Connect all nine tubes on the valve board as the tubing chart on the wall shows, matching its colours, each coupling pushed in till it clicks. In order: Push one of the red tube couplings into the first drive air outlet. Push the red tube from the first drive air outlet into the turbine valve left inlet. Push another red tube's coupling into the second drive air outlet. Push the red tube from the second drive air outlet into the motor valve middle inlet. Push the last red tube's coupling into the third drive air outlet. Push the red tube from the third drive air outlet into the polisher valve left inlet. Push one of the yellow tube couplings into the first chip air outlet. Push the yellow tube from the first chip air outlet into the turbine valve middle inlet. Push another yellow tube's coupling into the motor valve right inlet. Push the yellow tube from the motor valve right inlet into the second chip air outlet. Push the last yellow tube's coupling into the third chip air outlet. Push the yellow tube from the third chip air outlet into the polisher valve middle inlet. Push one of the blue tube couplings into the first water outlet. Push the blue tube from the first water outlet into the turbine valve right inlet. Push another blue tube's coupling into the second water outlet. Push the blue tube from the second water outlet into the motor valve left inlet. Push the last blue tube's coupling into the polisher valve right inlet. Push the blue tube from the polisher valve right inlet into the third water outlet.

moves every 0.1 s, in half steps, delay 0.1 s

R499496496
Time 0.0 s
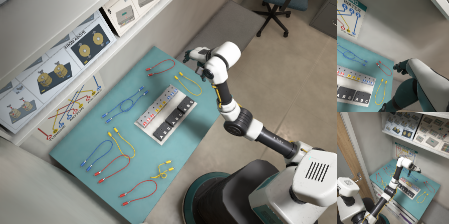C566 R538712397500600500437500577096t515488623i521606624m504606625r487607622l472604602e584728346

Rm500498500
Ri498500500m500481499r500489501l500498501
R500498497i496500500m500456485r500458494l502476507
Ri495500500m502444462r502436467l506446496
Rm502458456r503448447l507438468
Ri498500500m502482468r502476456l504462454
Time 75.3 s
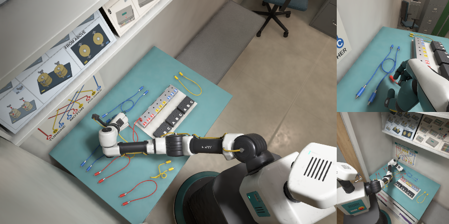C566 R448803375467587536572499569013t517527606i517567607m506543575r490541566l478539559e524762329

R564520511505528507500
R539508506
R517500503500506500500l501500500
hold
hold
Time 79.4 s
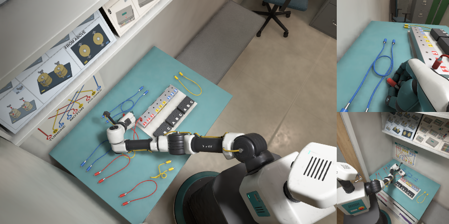C566 R454818385467585542579500561006t517531606i518561608m506543575r490541566l480539559e526765331

Rt501506497l500500497
Rt500506498i501494498m500500497r500500497
Rm500500497r500500497l500500498
Rm500500497l500500498
Rt500506498i501495498m500500497r500500497l500500498
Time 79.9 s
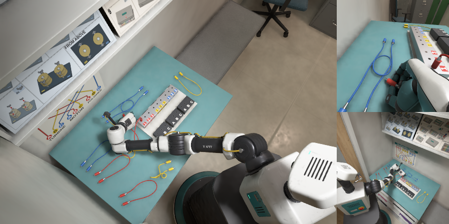C566 R454818385467585542579500561002t518533606i519558607m506543570r490540562l480539555e527765331

Ri501494498m500500497l500501498
Rm500500497r500500497
hold
Rt500506498m500500497r500500497l500501499
hold
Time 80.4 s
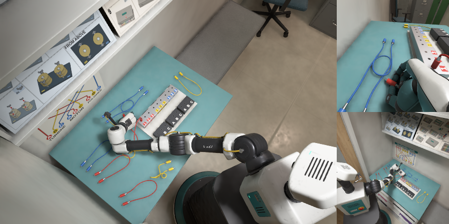C566 R454818385467585542579500562002t518534606i519558607m506543566r491541559l479539553e527765331

hold
Rm500501498r499501498l500501499
hold
R504492499
R504474499
R502452499502498499500m500501500r500501499l500501500
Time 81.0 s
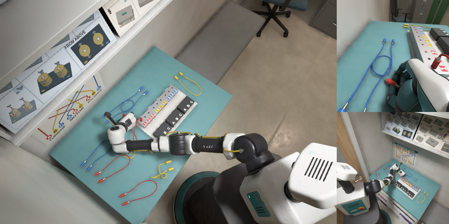C566 R454818385467585542579500562002t518534606i519558608m506544563r490542557l479541551e527766332

R497428495505490497500t500503499i500496499
R492418489510480490500i500497499m500500502r500501500l500500501
R486416480517464483500m500499503r500500501l500499502
R483424473524454475500t500504498i501495498
R488428469529450469500
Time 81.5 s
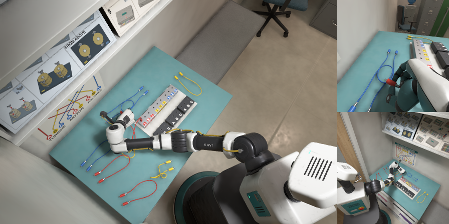C566 R452803383466584542569492571003t517534606i518558608m506545564r490542557l478541552e530767335

R497430472533450467500t501505498i501495497m500500499
R511432475536452467500t501506498i501495497r500501499l500501499
R524436475537456466500i501494497m500501498r500501498
R538438478540458464500t501506497l500501498
R548442478541462461500
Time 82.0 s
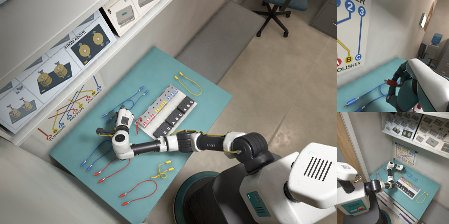C566 R452786377470580552528456585001t517534606i519557608m506544564r490543557l478542552e538773338

R560446477541464458500m500500499
R567452474539466458500
R574458469536466454500
R574468462532468452500
R569480458526468447500
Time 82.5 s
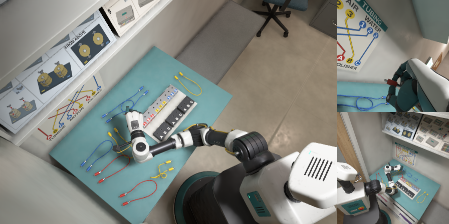C566 R467774371478569569482428567001t518535606i518557608m506545563r490543556l478542551e555778349

R559496452519468444500
R549510452514466443500
R543522454508466443500t500505498i501495497
R542534460508466443500t500502499i501497498
R545540470511466443500m500500502r500499501l501499501
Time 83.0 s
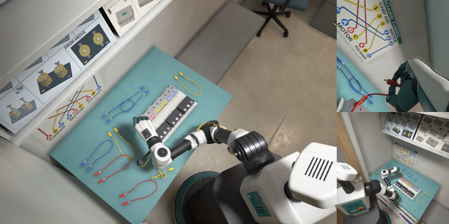C566 R482774361488566575433439543001t518535606i518557608m506545563r490543556l478542551e569781352

R552548483515468442500m500499503r500499502l501499502
R556548496518472446500
R556546506520474449500r500500502l500500502
R553538512517478456500m500500501
R543530511516484464500m500500501
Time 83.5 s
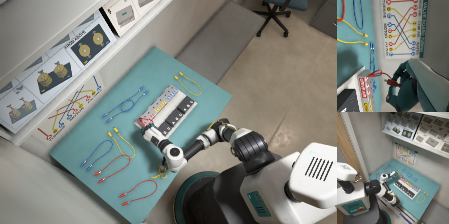C566 R495785358498558581404476516001t518534606i519558608m506544565r490542558l478541553e584780356

R532520507511488475500
R516510501505494487500
hold
hold
hold
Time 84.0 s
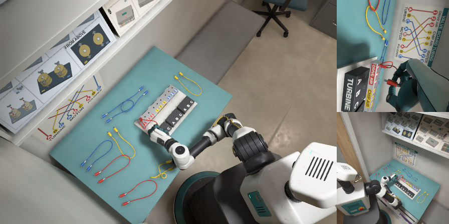C566 R502790360501552586400494505001t518534606i519558608m506544566r490542559l478541554e590777361

R500498497
hold
R500516500506500498500
R500540503511500495500
R501550502511502495500
R502544499
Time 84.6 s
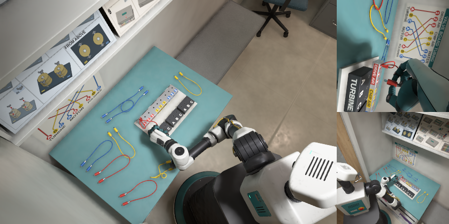C566 R502793361502549587400495505001t518534606i519558608m506544566r490542559l478541554e591779358

R500532497502500499500
R499520498
R499512498
R499508498
R499506496
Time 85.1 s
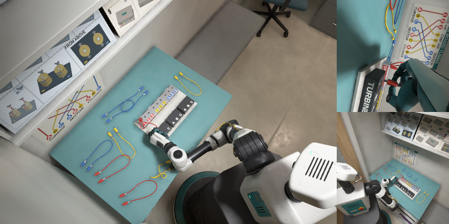C566 R502801361503547588400496506001t518534606i519558608m506544566r490542559l478541554e594781354

R500504493
R500502493
R501502494
Rt500503499i500496498
Rt501504499i501495498m500500499r500500499l501500499
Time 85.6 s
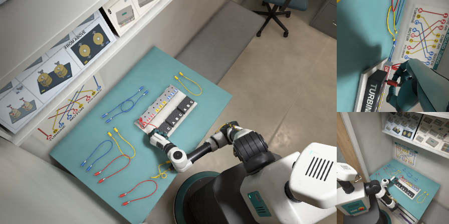C566 R502802360503547588400496506001t517534606i519558608m506544566r490542559l478541554e594782353

Rt501505498m500501498r500500498
Rt502509496i502491495r500500499
R499500496t502517491i503484490m500500501
R499502496t504524484i505477483m500499500
R500506497t504524484i505477483m500500499r500500499l500500499
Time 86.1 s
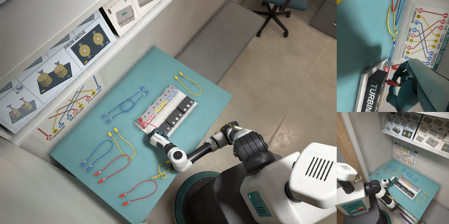C566 R502803360503547588400496506001t517535606i519557608m506545565r490542558l479541553e595782352

R503510498
R505514497r500501498l500501499
R505518497t504524484m500500499
R505522497
R506524498
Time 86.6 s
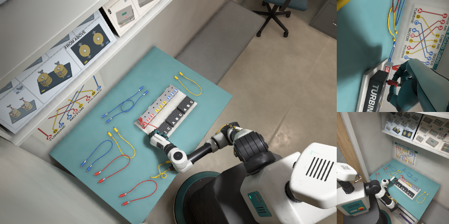C566 R502803360502546589400495505000t516537605i518557608m506545563r490543556l478542551e595783352

R508524497i506476482
R506524498
R505524504
R505522507
hold
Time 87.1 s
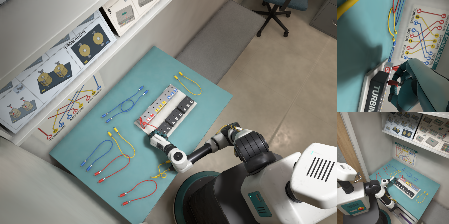C566 R502804360502546589400494505000t514537605i518557608m506546562r490543556l478542551e595783351

R505522504
hold
hold
R508522504
R510524503
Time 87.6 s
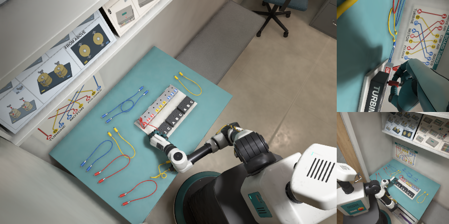C566 R502804360502547588400494505000t514537605i518557608m506546562r490543556l478542551e595783352

R511524502
hold
R512524506
R512524513
R508522514
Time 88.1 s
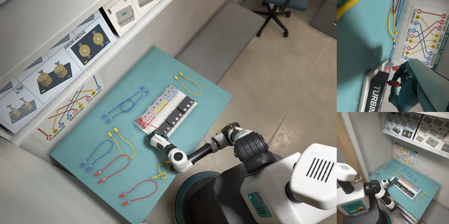C566 R502804360502547588400494505000t514537605i518558608m506546562r490543556l478542551e596783352

R501522509
R500520500
R503518493
R507516493
R509516496
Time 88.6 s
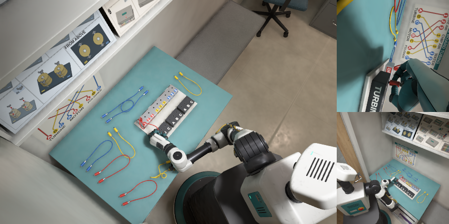C566 R502805361502547588400495506000t513538604i518557608m506545562r490543556l478542551e595782352

R510516500
R510516503
hold
hold
R508518497
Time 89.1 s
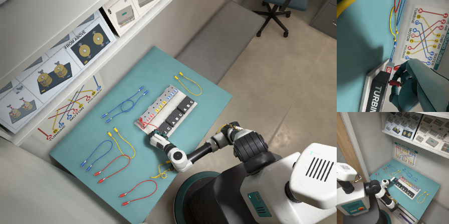C566 R502805360502547588400494505000t513538604i518558608m506545562r490543556l478542551e595782352

R510518493
R513518491
R514518492
R513518501
R511518509
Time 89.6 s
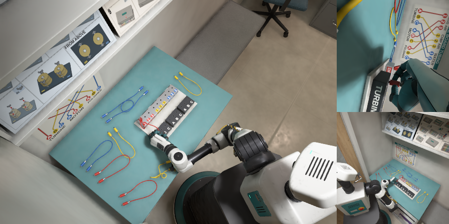C566 R502805360502547588400494506000t513539604i518559609m506545562r490543556l478542551e596783351

R506518508
R502518506
R500518497
R501518492
R504518492
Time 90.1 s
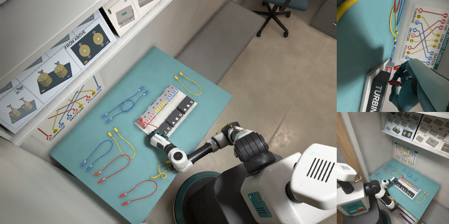C566 R502805360502547588400494506000t513539604i518559608m506545562r490543556l478542551e595782352

R508518494
R509518499
R508518501
hold
hold
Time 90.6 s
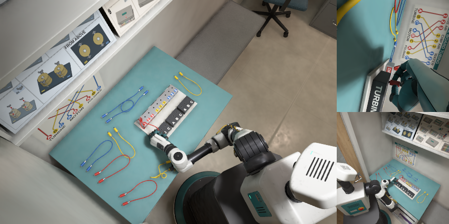C566 R502805360502547588400494505000t513539604i518559609m506545562r490543556l478542551e596783351

R508518504
R509518506
R509518506
hold
hold
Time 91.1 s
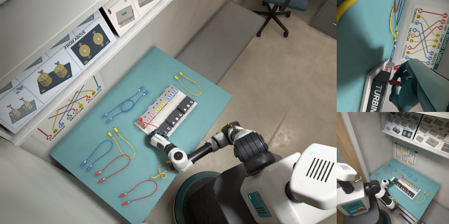C566 R502805360502547588400494505000t513539604i518559608m506545562r490543556l478542551e596782352

R511518505
R515518504
hold
hold
hold
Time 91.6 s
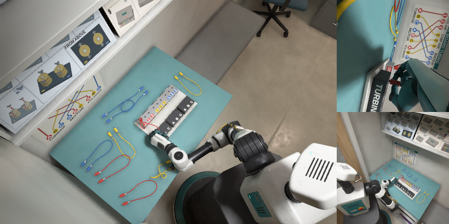C566 R503805361502547588400494505000t514539603i518559609m506545562r490543556l478542551e596782353

R513518501
R512520499
R510522497
R509522499
R507522500
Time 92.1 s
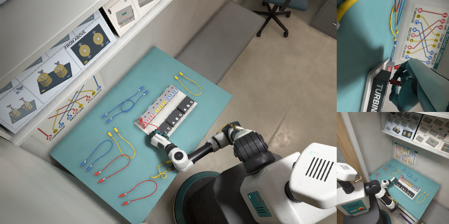C566 R503805361502547588400494505000t514540603i518560609m506545562r490543556l478542551e596782352

R506522501
R507522503
R508522504
hold
R508520504
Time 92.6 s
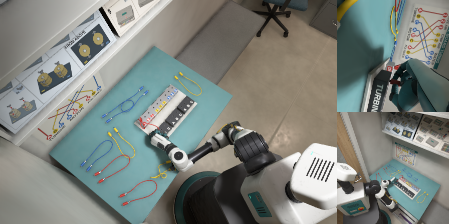C566 R503805361502547588400494505000t513540603i518560609m506545562r490543556l478542551e596782353

hold
Rt507520489i507472480
R509512499
hold
R508512497
R509512496
hold
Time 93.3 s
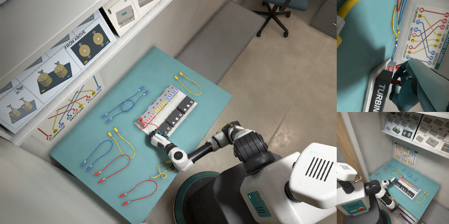C566 R503806361502547588400495506000t514541603i518561609m506545563r490543556l478542551e596782353

hold
R508506497t507518488i507473480
R508500497t506512493i505478485m500499503r500499501l500499501
R508498497t504498501i502493494m500499506r500499503l500499503
R508496494t503488504i500505498m500498508r500498508l500498504
R509490474t502486505i499507498m500498507r500498508l501498507
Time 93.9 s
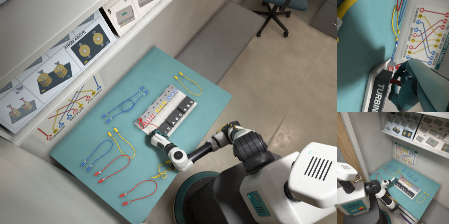C566 R503806361503547588400496506000t516539603i518562609m506544566r490542558l478541553e596782353

R501480450t501486504i499505498m500498506
R478472425t500494500i500502498m500501505r500499503
R454468415498500501500t500499499m500502503
R436468421489502508500i500499500m500502501
R429472435478504518500i500499501
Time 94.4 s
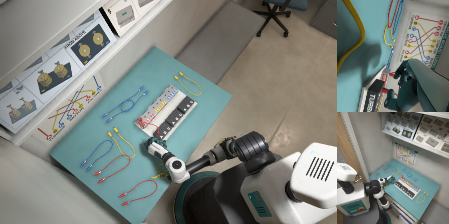C566 R498801346503548588400495506015t517526607i517568607m506543575r490540566l479539559e594789335

R423486457465506527500
R417502473453510534500
R416508476446514538500
R422506470445516537500
R428504461444518535500
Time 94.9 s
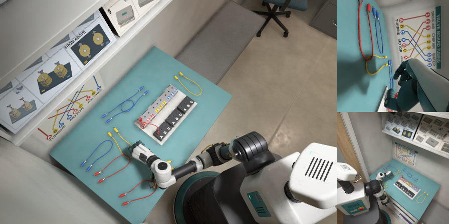C566 R478801336494575566405475520014t517527607i517567608m506544574r490540566l479539559e577791327

R433502455444520532500
R435502451441522530500
R437502447439522529500
R438502448441522528500
R440504447441520525500
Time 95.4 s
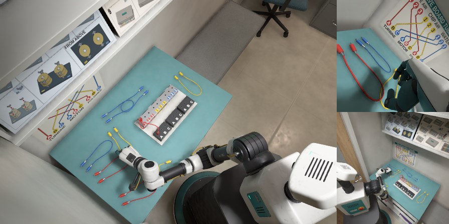C566 R460803323480595525420469552014t517527607i517567608m506544574r490540566l479539559e564789322

R440504444440522523500
R442508443439522521500
R448508444444522518500
R454508449450520516500
R462506458459518512500
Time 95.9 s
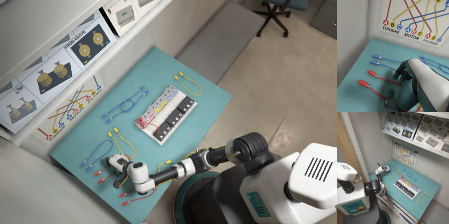C566 R445806308463591483437489577014t517527607i517567608m506544574r490540566l479539559e555787317

R474506467470514509500
R486502480482508506500
hold
hold
hold
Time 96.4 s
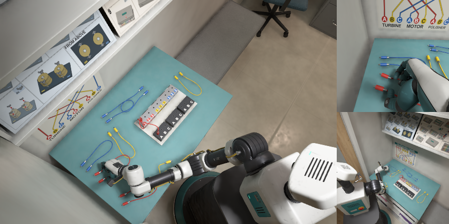C566 R440807302456585470444501583014t517527607i517567608m506544574r490540566l479539559e552785313

R487516485500502500500t500502499i500498499
R472536471501504502500t501509496i502491496m500500498r500501498l500500499
R471546469t500503499i500497499m500499500r499500500l500500501
R482542478t501510497i502491497m500500498r500500498l500500498
R495528489500500500500t500499501i500499501m500500501r500500501l500500501
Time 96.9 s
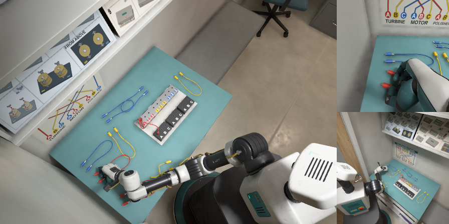C566 R435814298456585471445500584006t518532604i518562606m506543574r490540565l479539559e549784308

R501514494t500506498i501493498m500500498r500501498l500500498
R505504497t499495502i498505503m500500501r500500501l500500501
R505502497t500496502m500500501r500500501
R505506497t500495503i499506503
Rt500498501i500502501
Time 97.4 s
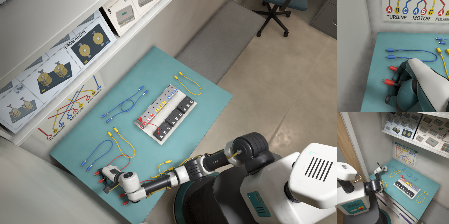C566 R434818297456585471445500584007t518531606i518563608m506544574r490540565l478539559e548784307

R502500499
hold
hold
Rt499505500i500495500
hold
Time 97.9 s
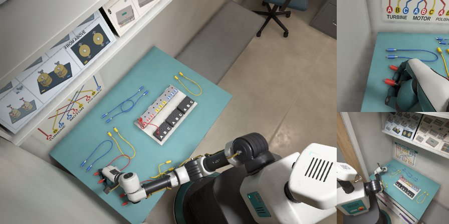C566 R434818297456585471445500584008t518530606i518564608m506544574r490540566l478539559e548784307

Rt500504500i501495500
Rt500502500i501495500
Rt500498499i500499499
Rt500500499i500497498m500500499r500500499l500500499
Rt500503498i500496497m500500497r500500497l501500497
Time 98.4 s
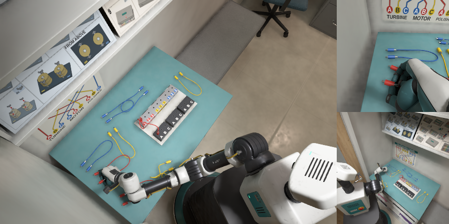C566 R434818297456585471445500584003t518533606i519558608m506544574r490540566l478539559e548784307

Rt501505498
Rt500506498i501495498m500500497r500500497
Rt500503499i500496499m500500497r500500497l501501498
Rt500503499i501496499m500500497l501500498
Rt500504499m500500497r500500497l500500498
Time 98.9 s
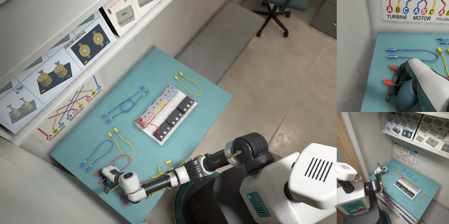C566 R434819297456585471445500584001t518534606i518557607m507544569r490540561l479540556e548784307

Rt500505498i501495498m500500497r500500497l500500498
Rm500500497l500500498
R503488498t501506498i501494498m500500497r500501497l500501498
R503470498m500500497
R500440500t501505498i501495498m500501498l500501499
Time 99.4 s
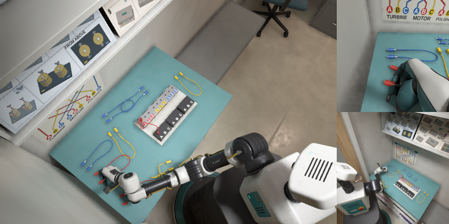C566 R435818297456585471445500584001t518535606i519557608m507544565r490541558l479540552e548784307

R498410501500502500500t500503499i500497498r499501499l500501499
R495386503498506501500t500502499m500501501r499501500l500501500
R493370505497508502500m500500502r499501501l500500501
R492364506496510501500t500503498
R491362509496510501500t501504498i501496498
